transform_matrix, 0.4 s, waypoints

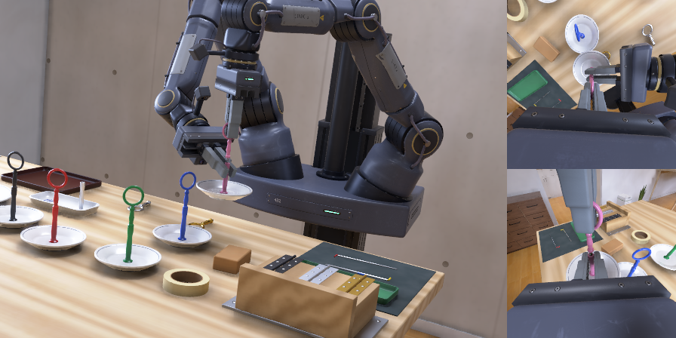R 536 -74 934, 47 79 -38, 86 -51 1, 9. L 534 -74 1010, 0 0 -100, -71 -70 0, 4. Camera 1753 424 1223, -92 -34 -21, -36 92 12
right matrix: 0.186 0.863 0.470 0.536 0.336 -0.505 0.795 -0.074 0.923 0.010 -0.384 0.934; gripper: 0.009
left matrix: 0.703 -0.711 0.001 0.534 -0.711 -0.703 0.001 -0.074 0.000 -0.002 -1.000 1.010; gripper: 0.004

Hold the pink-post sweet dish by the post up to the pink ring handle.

right matrix: 0.185 0.863 0.470 0.536 0.336 -0.505 0.795 -0.074 0.924 0.011 -0.383 0.934; gripper: 0.000
left matrix: 0.703 -0.711 0.002 0.535 -0.711 -0.703 0.000 -0.075 0.001 -0.002 -1.000 1.000; gripper: 0.000
